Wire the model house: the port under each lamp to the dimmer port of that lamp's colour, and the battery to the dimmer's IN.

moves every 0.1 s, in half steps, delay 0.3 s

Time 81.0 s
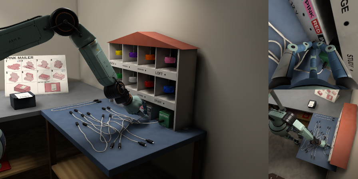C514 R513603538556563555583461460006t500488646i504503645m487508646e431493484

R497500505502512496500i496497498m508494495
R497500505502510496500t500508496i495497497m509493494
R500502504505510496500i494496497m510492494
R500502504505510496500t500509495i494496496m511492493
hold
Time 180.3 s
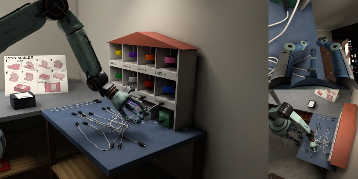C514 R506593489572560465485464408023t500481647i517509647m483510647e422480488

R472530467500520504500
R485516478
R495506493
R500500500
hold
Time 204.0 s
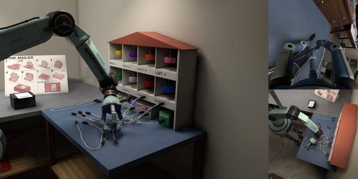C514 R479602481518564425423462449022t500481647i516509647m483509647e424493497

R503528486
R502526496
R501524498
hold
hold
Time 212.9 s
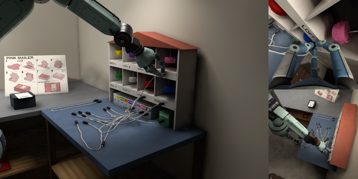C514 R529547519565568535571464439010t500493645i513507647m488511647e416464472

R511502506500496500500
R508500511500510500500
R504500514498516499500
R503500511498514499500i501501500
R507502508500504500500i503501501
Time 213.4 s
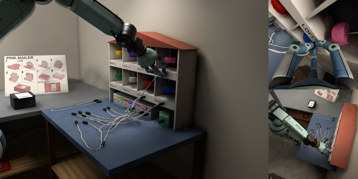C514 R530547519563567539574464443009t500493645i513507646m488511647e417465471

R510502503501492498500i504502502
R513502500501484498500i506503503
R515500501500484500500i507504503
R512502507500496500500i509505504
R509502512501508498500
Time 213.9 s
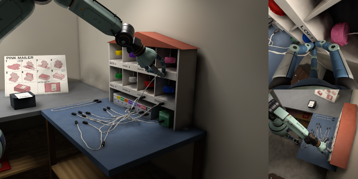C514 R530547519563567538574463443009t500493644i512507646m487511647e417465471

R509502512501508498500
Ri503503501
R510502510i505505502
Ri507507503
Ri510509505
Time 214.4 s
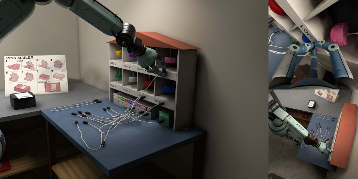C514 R531547519564567538573463442008t500493644i511506645m487511647e417465471

Ri512511506
Ri515512507
hold
hold
R508502507t500509495i502501501m513489493
R505500503t500503498i501500500m504496498
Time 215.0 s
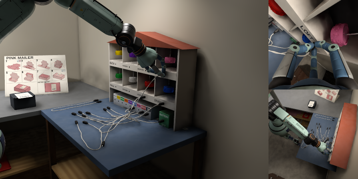C514 R530547520564567538573463442008t500494644i511506645m486511647e417465472

R504500502504500497500t500499500m499500500
R500500500506498494500t500497500i503502500m497501500
R497500496507496490500t500495500i506503500m496502499
R497500494508494489500t500490501i508504501m496500499
R491502491509492487500t500491502i505503501m498499499
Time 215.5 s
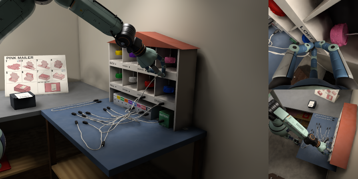C514 R531547520565565540572463442011t500492644i511506645m484513648e417464471

R487502486511490483500i502501502m501497500
R486500483513490480500t500497501i500500501
R487498482513490475500m502498500
R489498483512492477500
R493498487508496486500
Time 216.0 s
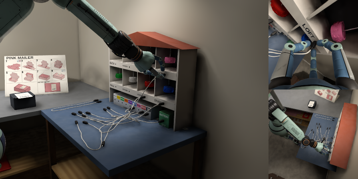C514 R528547517569552550572459443023t500482646i517510647m482511647e416463468

hold
hold
hold
hold
R503502499t500504501i495497500m505497500
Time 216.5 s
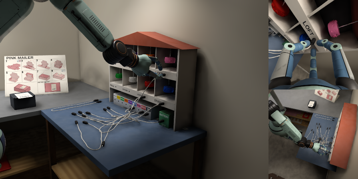C514 R526546515573541556569454443023t500481646i517510647m483510647e417463466

R504502500
R504502500t500505500m505497500
R502502501t500506500i495497500m505497500
R502504501t500506500i495497500m505497500
Rt500506500i495497500m505496500
R507502504t500500499i495497499m506496499
R514500508i495497499m506496499
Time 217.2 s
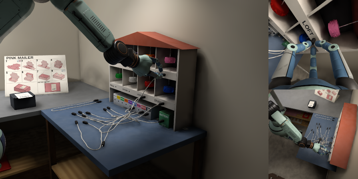C514 R527547515572541556569455444009t500488647i511506647m489507647e418463466

R518500510i495497500m501499499
R518498512500498500500i495498500
R520500518i494498500
R522502519t500506497i491496494m510498496
R522504519t500507497
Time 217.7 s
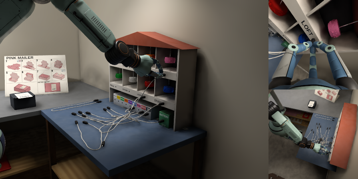C514 R529546515572541556569455444002t500487647i505502648m492501646e419465466

hold
R518504517i494498496
hold
hold
R509502509502500501500t500504498i497499498m506499498
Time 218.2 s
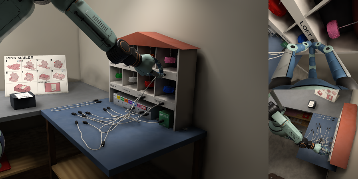C514 R529546516572542556570455444002t500486647i503500646m490501646e419465466

R497500501501502503500t500501500i500499500m501500500
R483494489501504503500t500497500i502501500m498501500
R468488476505506507500t500495500i503502500m496502500
R447484460516516518500t500493500i512508500m493506500
R433486452528524529500t500497500m494506500
R425502450538532539500m496505500
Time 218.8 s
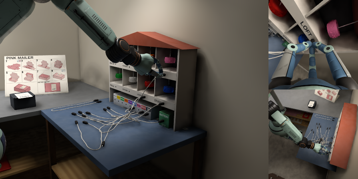C514 R527545514572543555570457442004t500485647i504501646m489502646e415461465

R427524454539540546500i505503501m499503500
R436538463524550552500
R445544475507554554500i501501500m500501500
R460538485497546544500m500501500
R475528491494534528500i500501500
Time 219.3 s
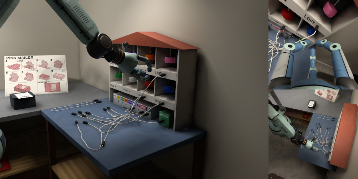C514 R509547501571552547556498417021t500481647i516508646m484508646e403451462

R483524493496528520500
R482524495497526519500
R482526495496528520500
R473536495494544524500
R466550491489562528500
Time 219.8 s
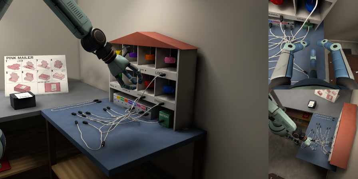C514 R500556497563574521521510403022t500481647i516510646m484509646e399449466

R463558489485572528500
R458562489482576524500
R457564488477576517500
R454570489468578512500
R451574489462576507500
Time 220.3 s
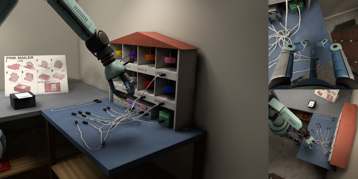C514 R490570493543588480462498407022t500481647i516510646m484509646e405456475

R446580487458572502500
R447582485459556500500
R448580483462542502500
R456568485472524505500
R465550488486506509500
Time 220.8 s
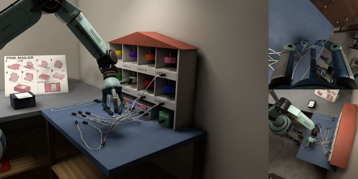C514 R476588488512577437417473451022t500481647i516510646m484509646e419481494

R480528491
hold
R500500500499500502500
hold
hold
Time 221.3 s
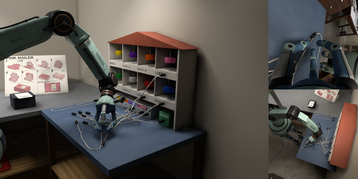C514 R467601485500565424413462468022t500481647i516510646m484509646e423493499

R502502479
R503504456500502500500
R503510445
R503518447501502498500
R503524465
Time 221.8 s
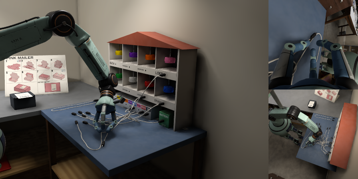C514 R467601482499564423413461469022t500481647i516510646m484509646e424493497

R501528485
R500528496
R499524497
hold
R498508499
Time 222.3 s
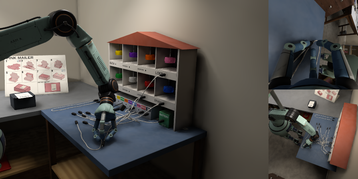C514 R468608472498565424413462470022t500481647i516510646m484509646e427495494

hold
Rt500497501
Rt500496502m498499501
hold
Rt500495502
Rt500495502m497498501
hold
R498502499t500494502
R498500499t500494503m496498501
R500500500
R500500500
Rt500495502m497500501
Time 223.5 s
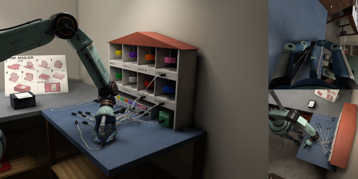C514 R468609472499565424412462470021t500482646i516510646m484509646e427496494

hold
Rt500510499i497498500m509496500
Rt500525490m520490490
Rt500524490
Rt500517492m515489490
Rt500512494m511483490
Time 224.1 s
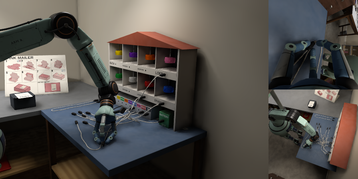C514 R468608472498565424413462470013t500488646i514509647m488508647e427496494

Rt500510495m510481491
hold
Rt500512494
Rm510483491
hold
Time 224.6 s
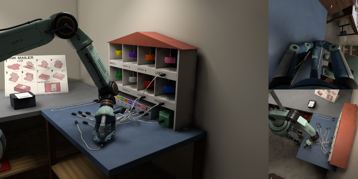C514 R468608472498565424412462470010t500492646i513508646m490512647e427496494

hold
R505486503500494500500
R510470507500490500500
R511462513500488500500
R512468516500490500500
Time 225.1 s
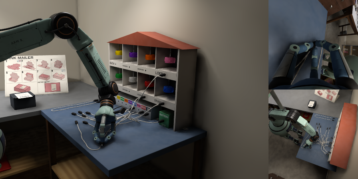C514 R468607472500565424413462468010t500492646i513508646m490512647e427495494

R508480511
hold
hold
hold
hold
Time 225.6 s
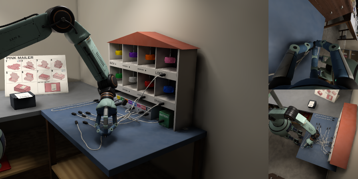C514 R471601475505565424415462463010t500492646i513508646m490512647e424490494

hold
R503494524500486500500
R507488549499472502500
R508482570499456502500
R507480579502444501500
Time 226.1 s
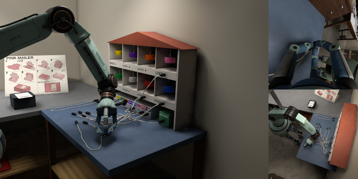C514 R471600477507565424417462459010t500492646i513508646m490512647e424489495

R506482581502436501500
R505486575502434501500
R502490572501434503500
R502492567499434502500
R502494563502434501500
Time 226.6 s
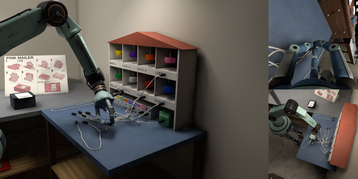C514 R474596497543565438448461424010t500492646i513508646m490512647e413482502

R501494562502434501500
R501494562502432501500
R501496562502434501500
R502496564501434503500
R507496567501432503500
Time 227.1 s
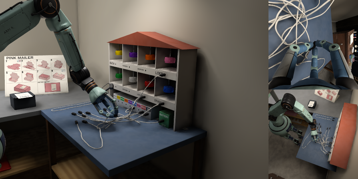C514 R475594516570566475503461408010t500492646i513508646m490512647e406474502

R515500569502432501500
R526506569502434501500
R547516569502436501500
R562524566502442501500
R569530558502462501500
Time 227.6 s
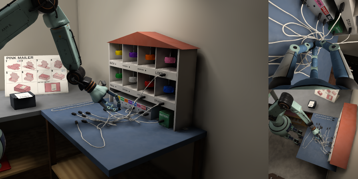C514 R478594536571568520557462427010t500492646i513508646m490512647e408472497

R568530551502482501500
R555524541
R540516531
R523508517
hold
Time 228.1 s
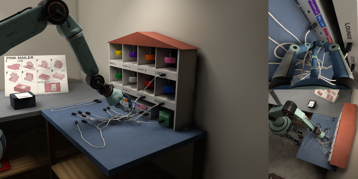C514 R493602551561569540577463447010t500492646i513508646m490512647e419485497

R503498499
hold
hold
hold
R507500504496502507500
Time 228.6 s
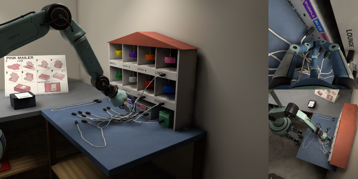C514 R496603553561568541576463447010t500492646i513508646m490512647e420487498

R513498509491504513500
R513498509
R508500507497500505500
R507502504
R507502504
R507502504
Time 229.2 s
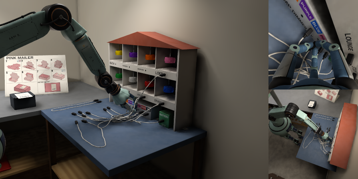C514 R499603555557574536578466447010t500492646i513508646m490512647e420488498

R507500504
R508500502501498498500
R510500503501494498500
R509500505504498497500
R505500507504506497500
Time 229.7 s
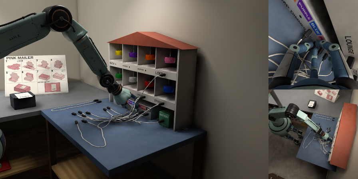C514 R500603555556574536578467447010t500492646i513508646m490511647e421489498

R503500511502510496500
R505498512502510496500
R508498507503502495500
R512500502503494495500
R514500499502488496500
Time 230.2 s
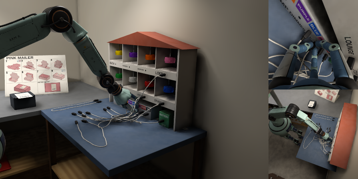C514 R500603556559573536576466445010t500491646i513508646m489511647e420490499

R513500500502488496500
R512500507505498496500
R510502510505506496500
R508502511502506496500
Ri502500501
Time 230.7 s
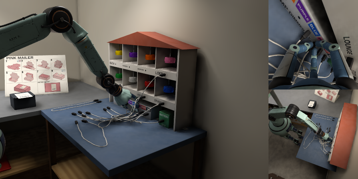C514 R501603556558571540578465449010t500491646i513508646m488510647e422490498

Ri503500501
Ri504500502m514486491
Ri505500502
hold
hold
R513498505500492500500
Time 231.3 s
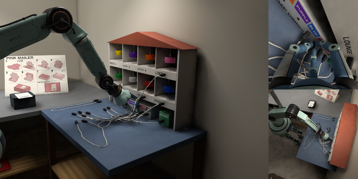C514 R501603556560569539576465446011t500491646i513508647m487509647e421490499

R515498506500488500500
R514498508501498498500
R511500513501510498500
R510500515501516498500
R512500516501516498500i501502500
R514502512500504500500i503503500
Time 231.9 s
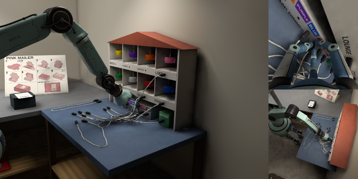C514 R501603556560569540577465446010t500491646i512506647m487509647e421490498

R517502507500490500500i506505501
R518504505500482500500i511506503
R518504505500484500500i515508505
R518502510500496500500i519510507
R516502513500508500500
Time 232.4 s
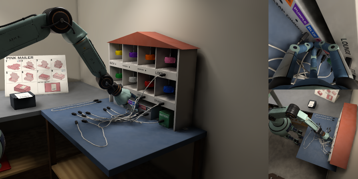C514 R501602557559569541578465448008t500492646i510506644m487509647e422491498

R515502515500510500500
Ri504502502
Ri506503504
Ri510504505
Ri515507507
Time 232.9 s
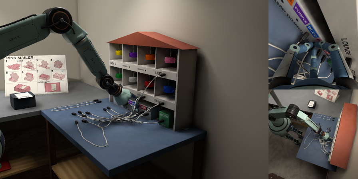C514 R501602557561569539576464445008t500492646i510506645m487510647e421491499

Ri519509506
Ri523511506
hold
R515504510t500509495i503501500m511490493
R510502507t500503499i501500500m504496498
R504500502t500499500m499500500
R503500499501498498500t500497500i505502501m498501500
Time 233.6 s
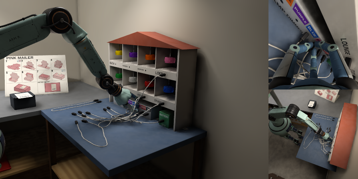C514 R501602557561569539576464445009t500492646i510506647m487510647e421491499

R501502498504498493500t500495500i507504502m496502500
R497502494508496489500t500490500i511506502m494502499
R493502492511494483500t500490500i510506502m496501500
R489504487514494478500t500495500i509505501m501498500
R484504482518492476500i503502500
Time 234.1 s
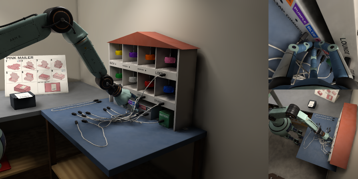C514 R501602557563566541575463445015t500487646i512507646m483511647e422490499

R483504482518492476500i498499499
R484502484514494478500m501499499
R490502490509496487500t500504499i495497498m506496497
Rt500509496i490494495m511493494
Rt500510495i488493494m513492493
